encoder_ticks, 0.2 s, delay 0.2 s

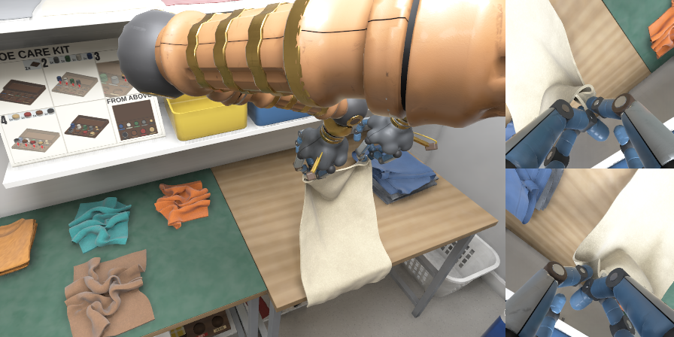R joints 43 65 -112 113 35 -77 -8, 634 -101 324, 39 0 -92, 0 100 0, 2, tips 0 -7 176, -21 0 142, -1 14 177, -72 0 179. L joints 36 79 -121 113 41 -67 4, 637 100 325, 39 0 -92, 1 100 0, 1, tips 0 6 176, -21 0 142, 0 -14 177, -72 0 179. Torso joints 695. Base. Camera 25 507 920, 72 -27 -64, -35 -94 1
2541,2792,769,3339,2449,1168,1957,2,0,-7,176,-21,0,142,-1,14,177,-72,0,179,2460,2946,670,3335,2514,1288,2099,1,0,6,176,-21,0,142,0,-14,177,-72,0,179,695,0,0,2048

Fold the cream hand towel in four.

2535,2781,765,3302,2416,1198,1952,0,0,5,168,-20,0,142,0,0,170,-72,0,179,2454,2929,664,3298,2479,1307,2096,0,0,-5,169,-21,0,142,0,-2,170,-72,0,179,695,0,0,2048
